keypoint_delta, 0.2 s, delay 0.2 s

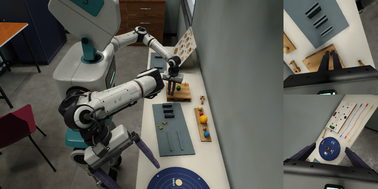R -17 583 283, 54 82 -19, -82 45 -36, 128. L 200 926 1050, 0 100 0, -93 0 38, 15. Base. Camera 986, 0 67 75, 100 1 0

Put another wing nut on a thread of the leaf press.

R501499500 L500503501527500506473500494 B500500500
